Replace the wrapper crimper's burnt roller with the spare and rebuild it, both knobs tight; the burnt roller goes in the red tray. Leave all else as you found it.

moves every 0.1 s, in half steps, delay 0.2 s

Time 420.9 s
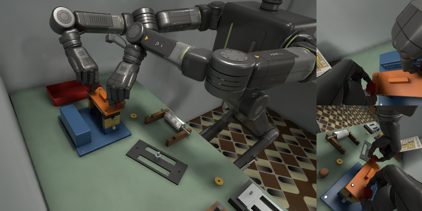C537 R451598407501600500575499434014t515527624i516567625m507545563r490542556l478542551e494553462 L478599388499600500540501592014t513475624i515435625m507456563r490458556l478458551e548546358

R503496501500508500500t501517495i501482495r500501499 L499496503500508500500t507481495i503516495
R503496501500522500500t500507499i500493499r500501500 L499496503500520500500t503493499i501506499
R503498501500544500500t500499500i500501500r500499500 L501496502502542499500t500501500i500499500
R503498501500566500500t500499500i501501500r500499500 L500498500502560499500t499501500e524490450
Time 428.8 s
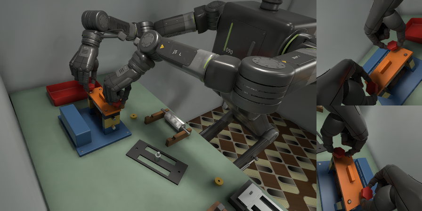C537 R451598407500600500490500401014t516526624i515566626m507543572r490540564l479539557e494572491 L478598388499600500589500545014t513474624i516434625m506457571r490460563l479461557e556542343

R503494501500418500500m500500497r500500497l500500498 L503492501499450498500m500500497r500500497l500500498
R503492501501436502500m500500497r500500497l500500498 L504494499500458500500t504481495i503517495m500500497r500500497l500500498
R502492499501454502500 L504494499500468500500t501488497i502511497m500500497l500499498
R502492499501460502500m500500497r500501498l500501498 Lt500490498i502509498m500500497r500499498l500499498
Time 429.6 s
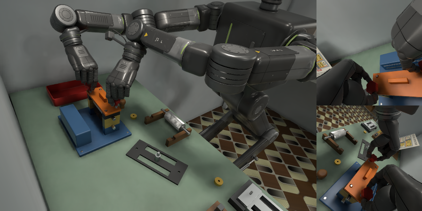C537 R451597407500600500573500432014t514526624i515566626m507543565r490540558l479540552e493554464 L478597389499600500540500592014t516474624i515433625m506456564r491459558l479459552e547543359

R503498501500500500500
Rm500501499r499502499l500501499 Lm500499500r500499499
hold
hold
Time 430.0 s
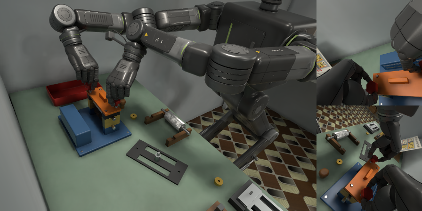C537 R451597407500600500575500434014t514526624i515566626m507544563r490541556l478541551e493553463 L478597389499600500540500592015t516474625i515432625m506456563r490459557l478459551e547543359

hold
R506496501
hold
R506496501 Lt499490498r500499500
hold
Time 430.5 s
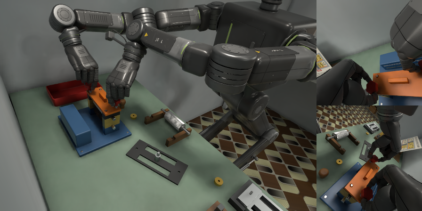C537 R451597407500600500575500434015t514526624i515566626m507545562r490543556l478542550e493553463 L478597389499600500540500592015t516474625i515432625m506455563r490458556l478458551e547543359

hold
R504490499t503521494i504477492 L502490499
R504484499500502500500t502519495i503480493 L504484495t501492498i502508498
R497478499500510500500t502517496i503481494 L512476479500504500500t501493498i501507498
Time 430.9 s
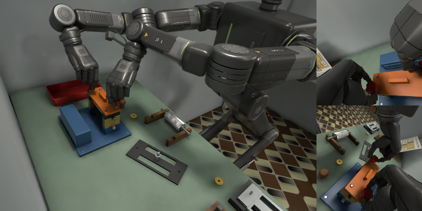C537 R451597407500600500575500434015t514526624i515566626m507545562r490543556l478542550e493553463 L478597389499600500540500592015t514474625i515432625m506455563r490457556l478458551e547543359

R488478501500518500500t502516496i502483495 L522476458500510500500m500501501e523480453
R480480499500530500500t502516496 L533480431500518500500i501506499m500501502r500500501l500500501
R477484499500536500500t502515497i502485496 L540488414500522500500t501494499i501506499
R473492499501540502500 L545498403500524500500m500500502r500501502l501501502
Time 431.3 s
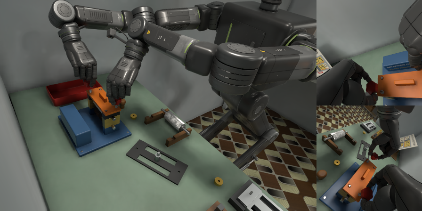C537 R450594407501600500570499429015t515525625i515566626m507545562r490543556l478542550e493552464 L480593385499600500543501590015t515474624i515432625m506455563r490457556l478458551e550540354

R471494500499542503500t501514497 L545504403500526500500t501493499i501508499e574498410
R471496500498542501500i502486496 L544514404500526500500t501492498i501509498m500499500r499500500l501500500e580500416
R471500500500540500500 L543520407500524500500t501491498m500500499r500499499e581506427
R471502500500540500500 L541532411502522499500t501490498i501510498m500500498r500499498l500499499e581516434
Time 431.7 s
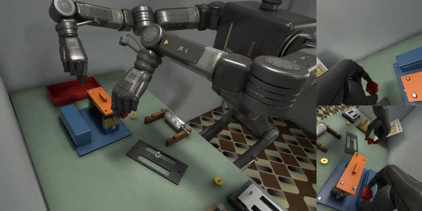C537 R444592407500600500548500412015t515525625i515566626m507545562r490543556l478542550e492553469 L488593366499600500557501582015t515474624i515432625m506456565r490458558l479459553e563539335

R471504500500542500500 L540542414500522500500t500489498l500499499e579520446
R471512500500542500500 L538558421500520500500e570528457
R470510499498540501500 L531564432500518500500i501511497l500500499e561528468
R470518502499540503500 L527584445500514500500t501488497i501512496r500500499e549540479
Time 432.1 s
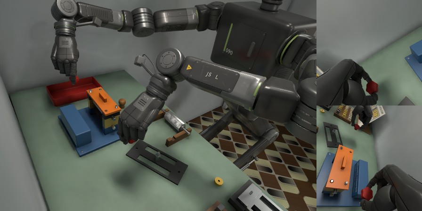C537 R437593407501600500521500402015t515525625i515566626m507545562r490543556l478542550e491556473 L496600348500600500570500571015t515474624i515432626m506455564r490457557l478458552e580542321

R468518500499540503500 L519586460500512500500m500499499e529538490
R471524500500540500500 L513584477
R470530502500540500500 L506572488i502511497
R470538502498542501500 L502554496499500503500t502490498i502510498
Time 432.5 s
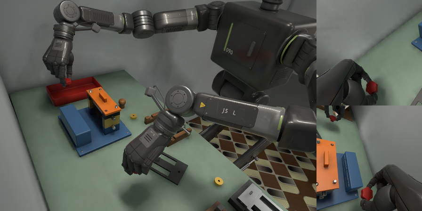C537 R431596406500600500492500400015t515525625i515566626m507545562r490543556l478542550e491558475 L501615336500600500578500563015t514474624i515433625m506455563r490457556l478458551e590548316

R471552500498542501500 L501534502t501494499i501506499
R474572501501538502500 L501516502t501495499i501505499m500501502r500500501l501500501
R476590500501534502500e511522478 L501508502m500501503r500501502l501501502
R484594501501524502500 Lm500501503r500501503
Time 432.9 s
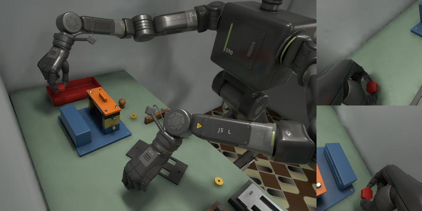C537 R424605406501600499464500407015t515525625i515566626m507545562r490543556l478542550e492563476 L502628334499600500578500562015t515474625i515432625m506455563r490457556l478458551e590555317

R491582501500512500500 Ll500501502
R498560501500504500500 Lt501493499i501507499
R503538501 Lt501492498i501508498r500500499
R503518501 Lt501491498i501509498m500500499r500499498l500499499
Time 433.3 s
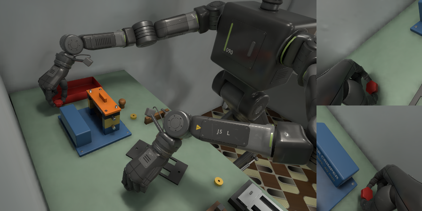C537 R420623406501600500448500415015t515525625i515566626m507545562r490543556l478542550e494567471 L502629334499600500578501562015t515474625i515432625m506456566r490458559l479459553e590555317

R501508502 Lt501490498i501510498m500499498l500499498
Lt501489497i501511497r499499498
Lt501488497i501512497m500499498
Lm500500499
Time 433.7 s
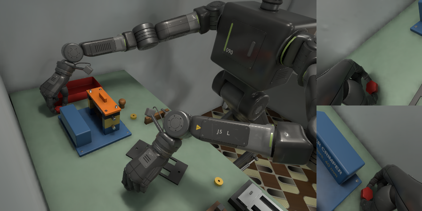C537 R420628406501600500448500415015t515525625i515566626m507545562r490543556l478542550e496568467 L502629334499600500578501562015t515474624i515432625m506456565r490457557l478459553e590555317

R504498502 Lt501490498i502510498l500500499
Lt501489498i502511498
Lt501488497
Rt500507499i501493499 Lt500494499i500506499
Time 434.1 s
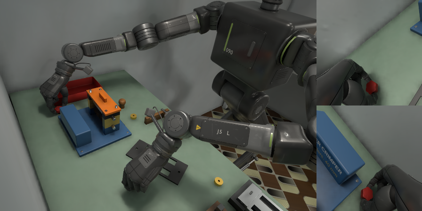C537 R420629406500600500448500415015t515525625i515566626m507545562r490543556l478542550e496568468 L502629334499600500578501562015t515474624i515432625m506455563r489457556l478459551e590555317

R503496501t501500500i500499500 L501498502t500500499i499500500l500500501
R503494501t500499500i500501500 L501496502t500501500i500499500
Rt500498500i500501500 Lt500502500i500499500
R502490503t500498500i500502500 L502490499t500502500i500498499
R502484503t500498500i500503500 L503484501t500503500i500497500
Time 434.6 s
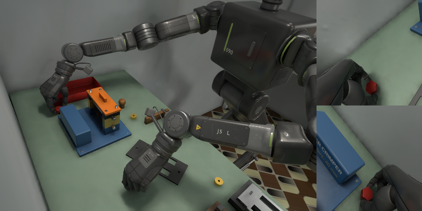C537 R420628406500600500448500415018t515524625i515567626m507545562r490543556l478542550e496568468 L502629334499600500578501562017t515475624i514431626m506455563r489457556l477459551e590555317

R504472502t500493499i500508499m500499504r500499504l500499503 L501476502t500507500i500493500m500501504r500502503l501501502
R503458501t500489499i500512499m500498507 L501468502m500500506r501502504l501501503
R506440501t500485499i500515499m499499508r500498507l501498506 L501466502m500500506r501502507l502503504
R513422501498502501500t500487500i500514500m499499507l501499503 L501472502m500500506l501502503
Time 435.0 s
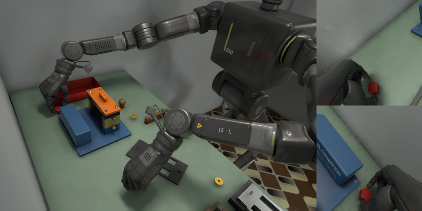C537 R420626406500600500448500415022t515521625i515571626m507545563r490543557l478542551e495568469 L502626334499600500578501562022t515479624i515427625m506455564r489458557l477459552e591554317

R526412499500506500500m500500505r500501503l501498503 L501482502m500501505r500500504l501501503
R544412494500510500500m500500503r500500502l501499503 Lm500501504r500500502
R565420489500514500500r500500502e491494554 Lr500500502l500500502
R580438486499518498500m500500501l500500502 Le496494501
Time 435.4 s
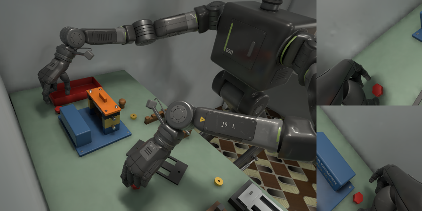C537 R422612406500600500446500416046t515505624i514588625m506543572r490541563l479540556e493566477 L502621334499600500578501562028t515483624i515424625m506456572r490460564l479461556e591552316

R591452484499520498500r500499501 Ll500500502
R597464482499520498500r500499501
R600478482502520499500
R601488481502522499500
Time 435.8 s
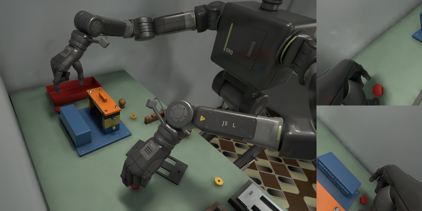C537 R437598403499600499436499423048t515504624i514589625m506543574r490541565l479539559e492566488 L502621334499600500578501562028t515483624i515423625m506457574r490460566l479462559e591551316

R595502483501520497500
R588514483499518498500
R563526489499514498500
R533536495
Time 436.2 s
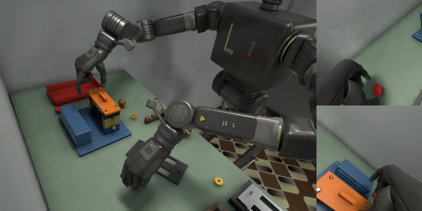C537 R457596399499600500426499433048t515504624i515589625m506543574r490540566l478539559e493570490 L502621334499600500578501562028t515483624i515423625m506457574r490460566l479461560e591551316

R509536499502502499500
R501528502 L501498502
R501516502
hold
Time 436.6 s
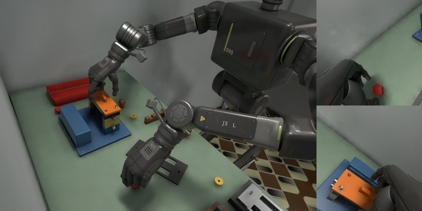C537 R465602398500600500421500438048t515504624i515589625m506543574r490540566l478539559e495574489 L502621334499600500578501562028t515483624i515423625m506457574r490460566l479461560e591551316

R501500502
hold
hold
hold
hold
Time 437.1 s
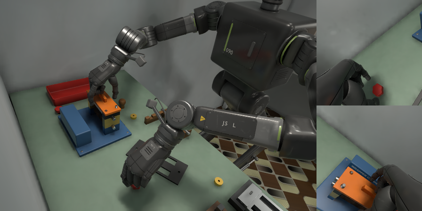C537 R465605398500600500421500438048t515504624i515589625m506543574r490540566l478539559e496576489 L502621334499600500578501562028t515483624i515423625m506457574r490460566l479461560e591551316

R498498501 L499496503
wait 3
R499496503t500506500i500495500
Rt500511500i500489500
Rt500512500i500488500
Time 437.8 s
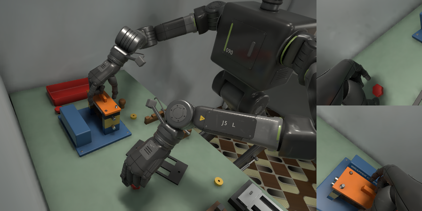C537 R465605398500600500421500438047t515504624i515589625m506543574r490540566l478539559e496575489 L502621334499600500578501562028t515483624i515423625m506457574r490460566l479461560e591551316

Rt500511500i500488500
Rt500502500i501497500
Rt501510499i502489499m500500498r500501498l500501499
Rt501519498i502481497m500500497r500500497l501500497
Rt501522497i502479496m500500497l501501497
R501492502t501523496i502477495m500500497r500500497
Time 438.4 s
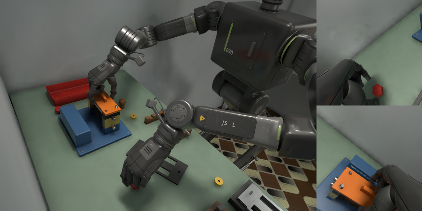C537 R464605398500600500421500438035t515511625i515581626m506543574r490540565l478539559e496575489 L502621334499600500578501562028t515483624i515423625m506457574r490460566l479461560e591551316

R501484502m500500497r500500497l501501498
R501474502m500500497l500500498
R501468502i503478496m500500497r500500497l500500498
R501458502
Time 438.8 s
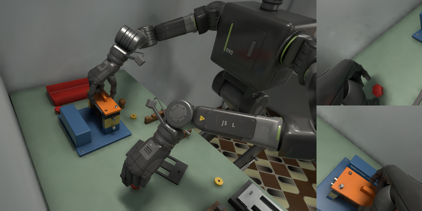C537 R464604398500600500421500438034t515512624i515579625m506543570r490540562l479540556e495575489 L501621334499600500578501562028t515483624i515423625m506457574r490460566l479461560e591551316

R499452498m500500497r500501497l500501498e488474494
R485456489
R470468477m500500497r500501498l500501498
R452484462
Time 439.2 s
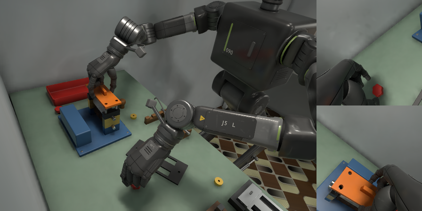C537 R464596398500600500421500438034t515512624i516579625m506543566r490540559l479540553e494572488 L502621334499600500578501562028t515483624i515423625m506457574r490460566l479461560e591551316

R441502453
R436522449t502523496m500501499r500501499l500501499
R438538453
R453552464
